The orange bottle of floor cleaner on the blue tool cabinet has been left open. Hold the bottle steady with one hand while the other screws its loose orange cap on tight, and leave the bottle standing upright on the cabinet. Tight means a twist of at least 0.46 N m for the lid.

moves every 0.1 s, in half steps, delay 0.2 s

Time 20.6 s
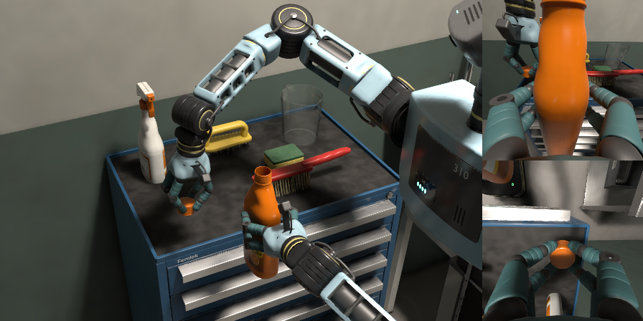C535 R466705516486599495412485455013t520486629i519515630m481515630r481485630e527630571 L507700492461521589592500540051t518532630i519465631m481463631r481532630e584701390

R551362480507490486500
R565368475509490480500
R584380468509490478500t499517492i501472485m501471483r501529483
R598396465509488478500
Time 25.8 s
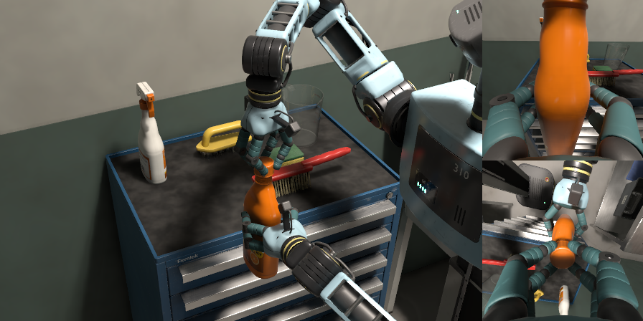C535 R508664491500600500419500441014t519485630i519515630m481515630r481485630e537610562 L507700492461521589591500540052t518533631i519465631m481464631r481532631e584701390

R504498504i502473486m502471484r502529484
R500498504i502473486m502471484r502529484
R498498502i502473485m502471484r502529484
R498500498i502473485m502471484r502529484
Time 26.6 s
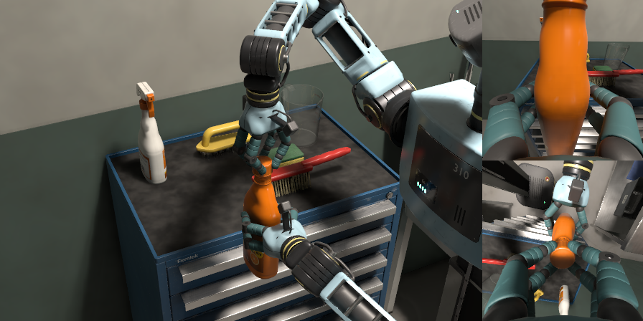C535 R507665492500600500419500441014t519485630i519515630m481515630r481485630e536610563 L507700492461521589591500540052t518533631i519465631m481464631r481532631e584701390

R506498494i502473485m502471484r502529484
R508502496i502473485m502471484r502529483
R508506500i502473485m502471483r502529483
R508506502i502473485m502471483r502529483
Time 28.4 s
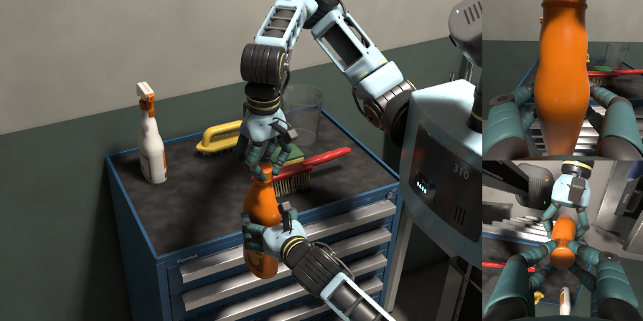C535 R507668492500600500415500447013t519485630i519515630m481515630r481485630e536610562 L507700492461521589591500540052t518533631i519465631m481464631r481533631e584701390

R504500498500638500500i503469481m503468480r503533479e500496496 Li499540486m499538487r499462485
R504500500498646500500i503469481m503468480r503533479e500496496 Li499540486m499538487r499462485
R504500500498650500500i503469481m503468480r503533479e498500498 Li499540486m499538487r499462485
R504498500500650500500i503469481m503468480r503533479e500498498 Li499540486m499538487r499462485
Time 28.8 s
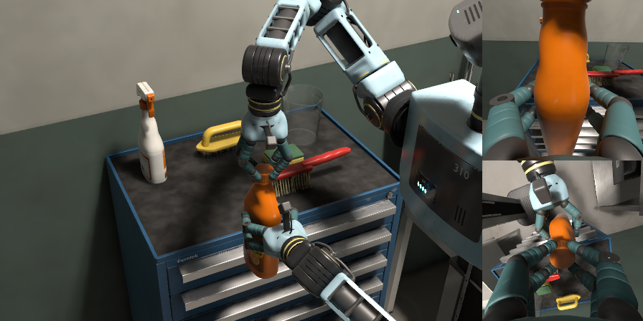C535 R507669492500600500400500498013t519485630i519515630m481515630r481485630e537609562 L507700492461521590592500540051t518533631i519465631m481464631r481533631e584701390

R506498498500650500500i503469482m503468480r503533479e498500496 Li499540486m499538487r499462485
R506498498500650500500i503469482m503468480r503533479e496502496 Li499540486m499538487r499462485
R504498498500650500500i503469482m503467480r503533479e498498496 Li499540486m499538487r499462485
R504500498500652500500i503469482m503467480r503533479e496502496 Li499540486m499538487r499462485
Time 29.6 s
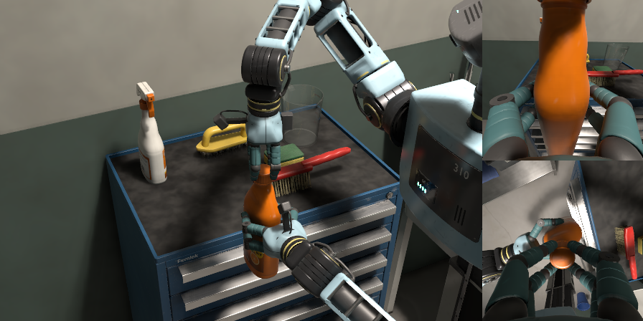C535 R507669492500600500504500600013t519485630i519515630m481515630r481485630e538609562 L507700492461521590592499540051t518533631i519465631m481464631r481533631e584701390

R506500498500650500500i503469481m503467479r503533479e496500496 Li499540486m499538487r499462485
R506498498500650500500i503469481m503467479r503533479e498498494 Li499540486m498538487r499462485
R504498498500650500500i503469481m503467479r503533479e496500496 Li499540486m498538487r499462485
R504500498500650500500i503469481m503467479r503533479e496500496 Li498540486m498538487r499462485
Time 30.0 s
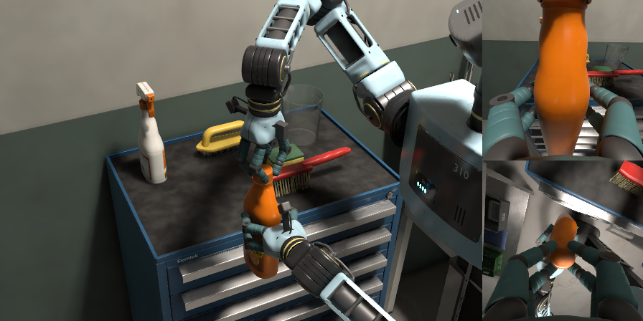C535 R507669492499600500582500557013t519485630i519515630m481515630r481485630e538608562 L507700492461521590592499540051t518533631i519465631m481464631r481533631e584701390

R504500498500652500500i503469481m503467479r503533479e498498496 Li498540486m498538487r499462485
R504500498498650500500i503469481m503467479r503533479e496502498 Li498540486m498538487r498462485
R504498498498642500500i503469481m503467479r503533479e500498496 Li498540486m498538487r498462485
R504498498500628498500i503469481m503467479r503533479e496502498 Li498540486m498538487r498462485
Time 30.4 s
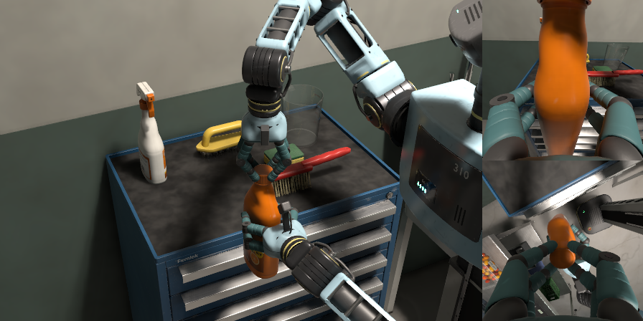C535 R507669492499600500598501479013t519485630i519515630m481515630r481485630e538608562 L507700492461521590592499540051t518533631i519465631m481464631r481533631e584701390

R504498498500604498500i503469481m503467479r503533479 Li498540486m498538487r498462485
R504498498500582498500i503469481m503467479r503533479e498498496 Li498540486m498538487r498462485
R504498498500564500500i503469481m503467479r503533479 Li498540486m498538487r498462486
R504498498500552500500i503469481m503467479r503533479 Li498540486m498538487r498462486
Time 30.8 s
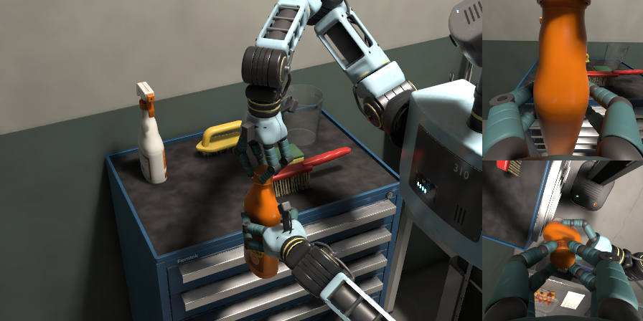C535 R507669492500600500568500427013t519485630i519515630m481515630r481485630e538608562 L507700492461521590592499540052t518533631i519465631m481464631r481532631e584701390

R506498498500536500500t499520491i503469482m503467479r503533480 Li498540486m498539487r498463486
Ri503469482m503467479r503532480 Li498540486m498539487r498463486
Ri503469482m503467479r503532480 Lt501477494i498540486m498539487r498463486
Ri503469482m503467479r503532480 Li498540486m498539487r498463486
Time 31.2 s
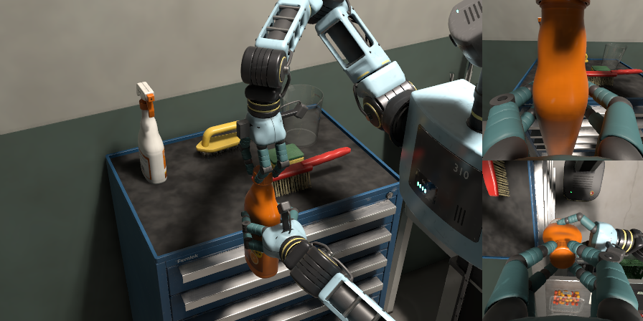C535 R507669492500600500544500410014t518484630i519514630m481515630r481485629e539607561 L507700492462521590592499539052t518532631i519465631m481463631r481532630e584701390

Ri503469482m503467479r503532480 Li498540486m498539487r498463486
R504500500i503469482m503467479r503532480 Li498541486m498539487r498463486
Rt499516494i502476488m502474486r502526487 Li498541485m498539486r498463486
Rt500505498i501491496m501490496r501509496 Li498541485m498539486r498463486
Rt500499500i500501500m500501500r500499500 Li498541485m498539486r498463486
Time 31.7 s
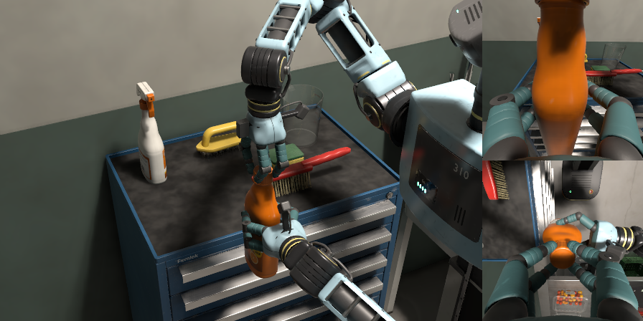C535 R507669492500600500542500409014t518484630i519514630m481515630r481485629e539607561 L508700492463521590592500538051t519532630i519464631m481463631r481532630e584701390

R504500498t500499500i500501500m500501500r500498500 Li498541485m498539486r498463486
Rr500499500 Li498541485m498539486r498463486
R504502498 Li498541485m498539486r498463486
Li498541485m498539486r498463486
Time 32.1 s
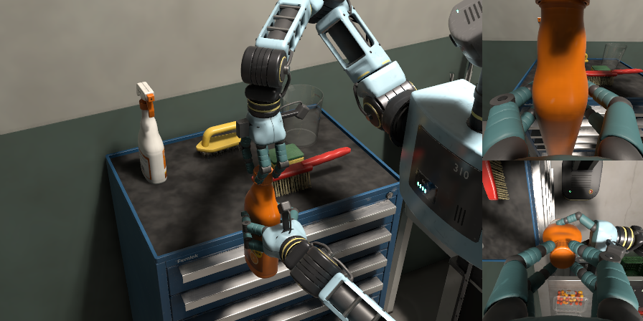C535 R507669492500600500541500409018t518482630i519516630m481518630r481484629e539607561 L507700492462521590592500539051t519532630i519464631m481463631r481532630e584701390

R504506498 Li498541485m498539486r498463486
R504508498t500503499i500497499m500496499r500502500 Li498541485m498539486r498463486
R504508500t500512495i500483493m500482493r500516494 Li498541485m498539486r498463486
R504508500t500521491i500471485m500469485r500528486 Li498541485m498539486r498463486
Rt500523489i500467480m500467481r500532481 Li498541485m498539486r499463486
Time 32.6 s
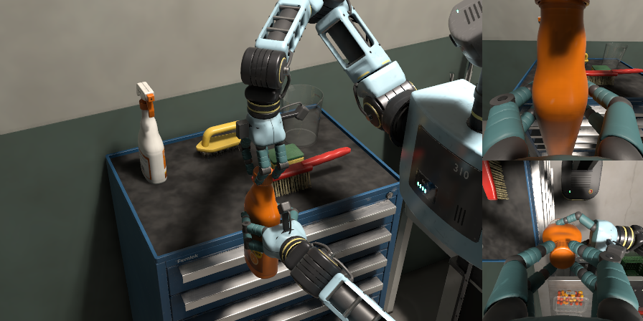C535 R507670492500600500541500409017t518482630i519515630m481518630r481484629e539607561 L507701492462521590592500539051t519532630i519464631m481463631r481532630e584701390

Rt500521490i500468481r500531482 Lt500478495i499541485m498539486r499463486
Rm500469482r500531482 Lt500476493i500540486m500539487
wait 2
R506500498
R506496498
R506492500
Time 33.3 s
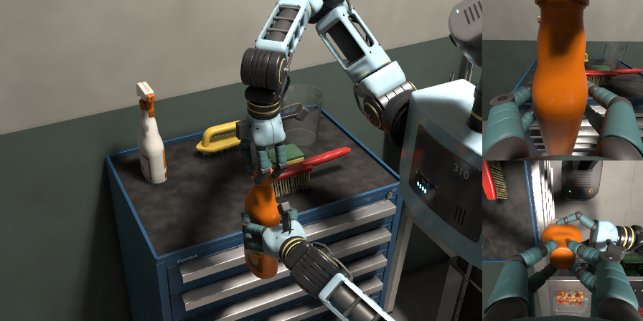C535 R507670492500600500541500409013t520485629i519514629m481515629r481485629e539607561 L507701492462521590592500539051t519532630i519464631m481463631r481532630e584701391

R504490500
hold
R504494498
hold
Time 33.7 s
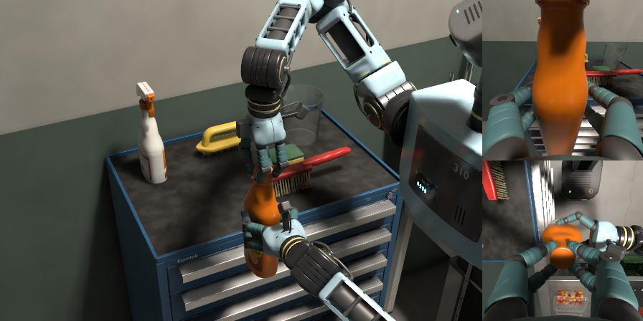C535 R507669492500600500541500409013t520485629i519514629m481515629r481485629e539607561 L507700492462521590592500539051t519532630i519464631m481463631r481532630e584701390

hold
Lt500488498i500521496m500521497r500480496
Lt499500500i500500501m500500499r500500499
Lt500502500i500498500m500498500r500502500
Lt500504500i500497500m500497500r500504500
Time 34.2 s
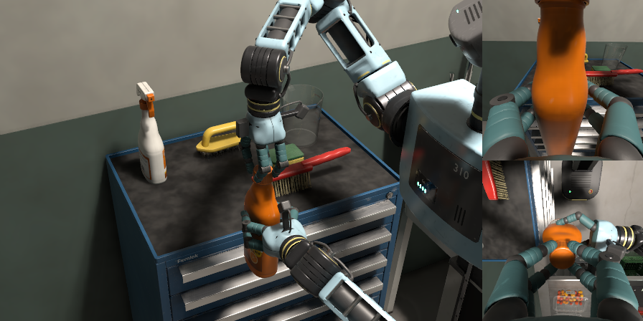C535 R507669492500600500541500409013t520485629i519514629m481515629r481485629e539607561 L507700492462521590592500539053t519532630i519463631m481462631r481532630e584700390

Lt501508500i500494499m500495500r500508500
Lt500508500i500494499m500494500r500509500
Rt498519491i501467480m501470482r501532481 Lt500506501i500498500m500498500r500507501
Lt500502501m500501500r500503501
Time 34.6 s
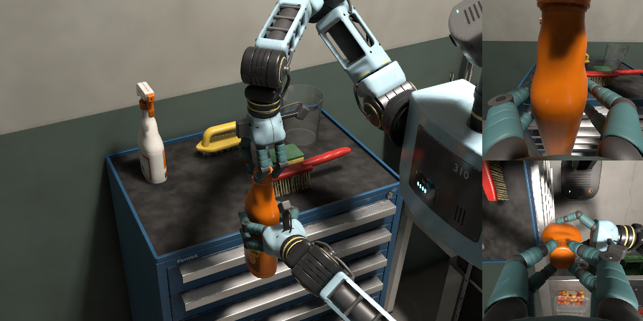C535 R507670492500600500540500408013t520486629i519515629m481514629r481485629e539607561 L507700492461521590592500540064t519539630i519459631m481457631r481538630e584700390

L509496488t500510501i500490500m500492500r500511501
Ri501467480m501470482r501532481 L518492469t500512500i500487500m500489500r500512500
R502486506i501467480m501470482r501532481 L529486443r500511500
R497474516i501467480m501470482r501532481 L540482422
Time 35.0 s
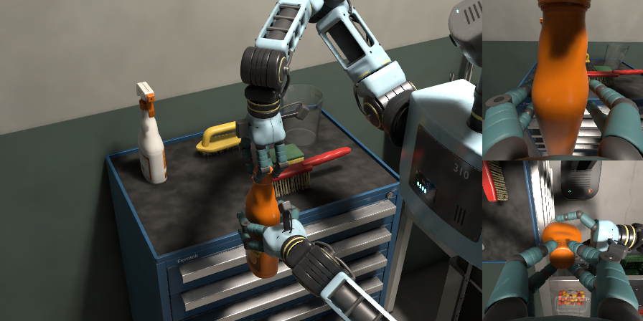C535 R507670492500600500539500408013t520485629i519515629m481514629r481485629e539607561 L508699490460521589591500540084t519551632i519450631m481451631r481550631e585700389

R490466532500504502500i501467480m501470482r501532481 L551482406
R482466549500508502500t498519491i501467480m501471483r501532481 L561482395
R471468569500516500500i501467480m501471483r501532481e508526542 L569486393m500499500
R462476584502524500500i501467480m501470483r501532481 L571492399
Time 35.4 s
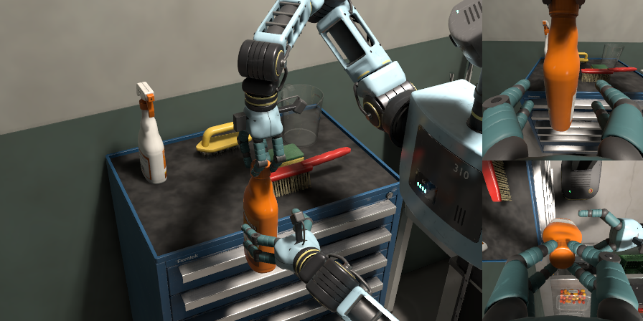C535 R505666496500600500538500408013t520485629i519515629m481514629r481485629e541608564 L514697477460521589591500541094t519555631i519445631m481445631r481555631e594699379

R455482600502534500500i501467480m501470483r501532481 L566496413
R451490612502540500500i501467480m501470482r501532481 L560500427
R446492620502544500500i501467480m502470482r501532481 L547502446
R446496620502544500500i502467480m502470482r502532481 L531502469
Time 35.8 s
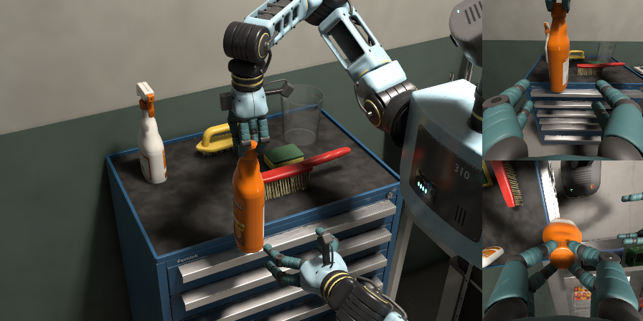C535 R499664508500600499526499403013t519485629i519515629m481514630r481485629e542612571 L523696463460521589591500541094t519555631i519445631m481445631r481555631e605697371

R449504614502542502500i502467480m502470482r502532481e508548542 L517500485
R455516602502540502500i502467480m502470482r502532481e504548536
R464530582502532502500i502467480m502470482r502532481
R475540561504522500500i502467480m502470482r502532481
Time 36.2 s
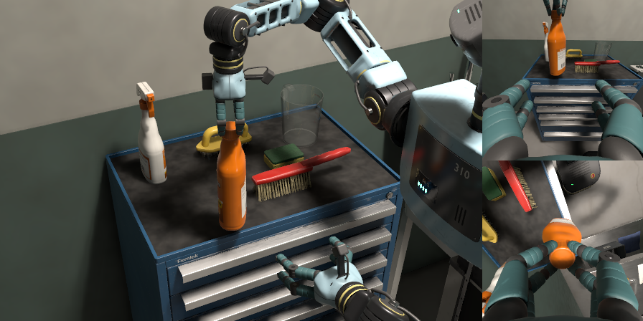C535 R490665526500600499503499400013t519485629i519515629m481514630r481485629e544619579 L528696458460521589591500541094t519555631i519445631m481444631r481555631e613696368

R486542539i502467480m502470482r502532481
R493538524i502467480m502470483r502532481
R499528512i502467480m502470483r502532481
R502514506500502502500i502467480m502470482r502532481
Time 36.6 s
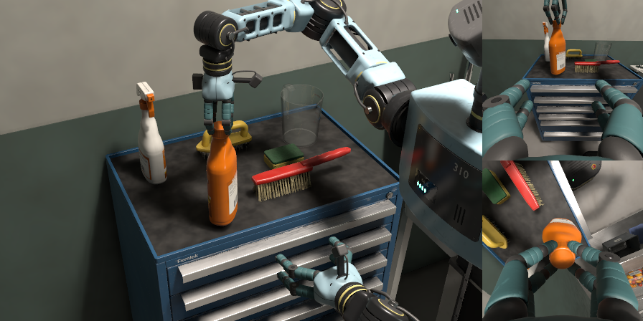C535 R485672536501600500491500400013t519485629i519515629m481514630r481485629e545627584 L528696458460521589591500540094t519555631i519445631m481444631r481555631e614696368

Rt498518492i502467480m502470482r502532481
Ri502467480m502470482r502532481
Ri502467480m502470482r502532481
Ri502467480m502470482r502532480
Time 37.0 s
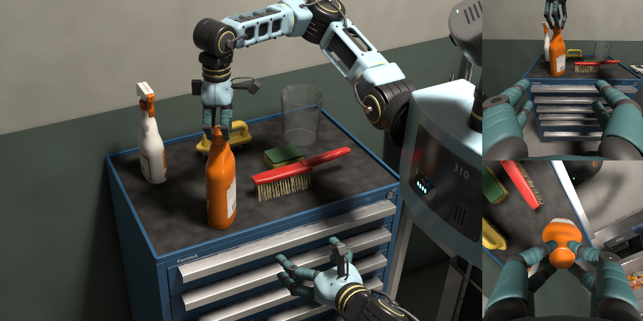C535 R485675538500600500490500400013t519485629i519515629m481514630r481485629e545630585 L528696458461521589591500540094t519555631i519445631m481444631r481555631e614696368

Ri502467480m502470482r502532480
R504498498t499510496i501482492m501484493r501518492
Rt501500500i500500499m500500501r500500501
Rt500498500i500502500m500502500r500498500
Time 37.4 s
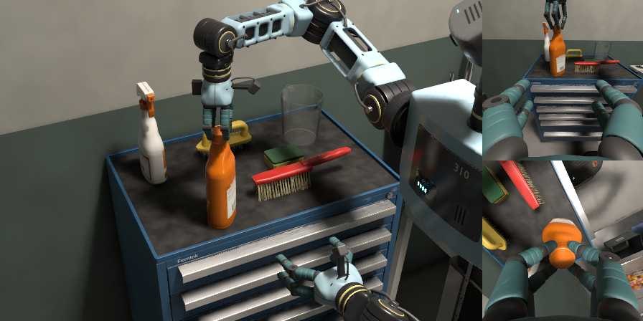C535 R485675538500600500490500400013t519485629i519515629m481514630r481485629e545630585 L528696458461521589591500540094t519555631i519445631m481444631r481555631e614696368

Rt500496500i500504500m500504500r500496500
Rt499496500i500503500m500504499r500496499
Ri500503500
R504498498t499498500
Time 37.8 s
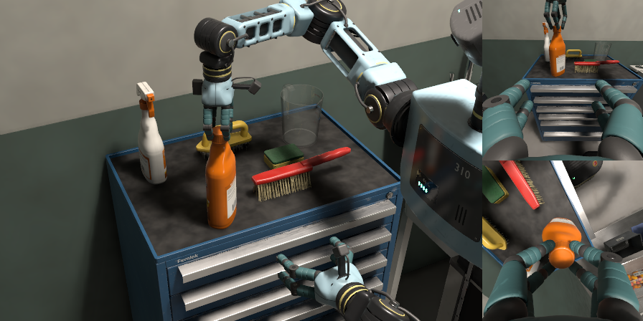C535 R485675538500600500490500400021t520481630i519518630m481518630r481481630e545630585 L528696458461521589591500540094t519555631i519445631m481444631r481555631e613696368

Rm500501500
R506486498t499486500i500513501m500513501r500487501
R506466500t499480500i500517501m500517501r500479501
R514442499502500504500m500516501r500477501
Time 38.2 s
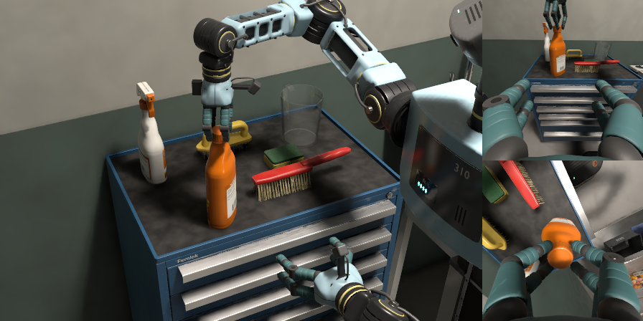C535 R485675538500600500490500400026t519478630i519520630m481520630r481478629e545630585 L528696458461521589591500540094t519555631i519445631m481444631r481555631e613696368

R528426497501500512500t500493501r500490501
R550426496503500522500t500500501i500505500r500499500
R574438494502500532500r500504500e556522537
R588452494504500540500e574522542
